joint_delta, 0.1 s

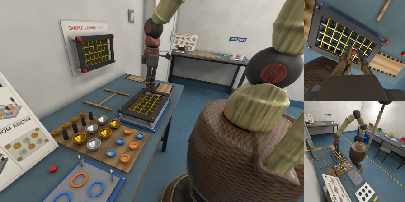R joints 5 -3 39 106 -1 37 -44, 473 -42 113, 0 -1 -100, 63 -78 1, 16. Torso joints 136. Base. Camera 149 530 412, 41 -76 -50, -86 -50 7

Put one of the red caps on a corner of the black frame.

R441466507541504491601485 B500500500
